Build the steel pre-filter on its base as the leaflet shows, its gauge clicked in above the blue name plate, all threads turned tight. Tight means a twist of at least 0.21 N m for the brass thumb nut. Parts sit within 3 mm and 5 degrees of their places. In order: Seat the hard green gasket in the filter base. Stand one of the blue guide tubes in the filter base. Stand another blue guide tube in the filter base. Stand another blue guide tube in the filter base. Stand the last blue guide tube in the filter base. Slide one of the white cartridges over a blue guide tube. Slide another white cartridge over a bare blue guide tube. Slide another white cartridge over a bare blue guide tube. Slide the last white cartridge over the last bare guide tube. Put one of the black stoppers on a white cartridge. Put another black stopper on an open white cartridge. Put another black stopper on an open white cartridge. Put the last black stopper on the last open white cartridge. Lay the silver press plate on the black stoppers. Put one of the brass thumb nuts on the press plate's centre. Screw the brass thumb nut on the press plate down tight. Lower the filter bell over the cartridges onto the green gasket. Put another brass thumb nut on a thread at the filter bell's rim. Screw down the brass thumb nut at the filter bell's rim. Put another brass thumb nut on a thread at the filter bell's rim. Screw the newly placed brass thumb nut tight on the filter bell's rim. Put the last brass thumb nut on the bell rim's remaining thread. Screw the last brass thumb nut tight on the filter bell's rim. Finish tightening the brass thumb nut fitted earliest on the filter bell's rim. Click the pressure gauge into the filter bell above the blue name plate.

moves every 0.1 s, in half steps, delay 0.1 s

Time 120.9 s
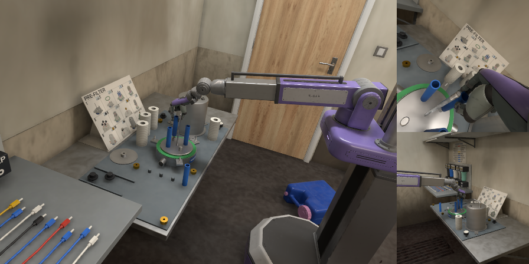C529 R491663566499600500406499534015t515532621i523562623m507563622r492528565l483531557e544609556

R502498499
hold
hold
hold
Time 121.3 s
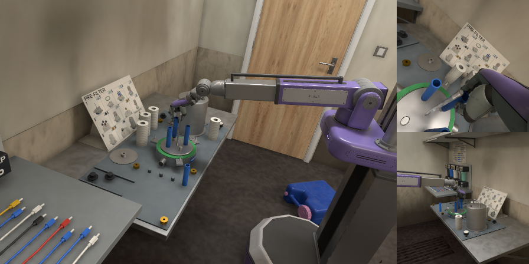C529 R491664566499600500406499534015t515532621i523562623m507563622r492528565l483531557e543609556

R503500501
R503504501
R503506501
R500508500
R500508500
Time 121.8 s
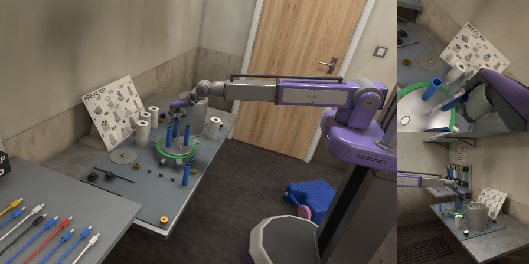C529 R491665566499600500406499534015t515532621i523562623m507563622r492528565l483531557e544610555

R503510501
R503510501
R503510501
R503508501
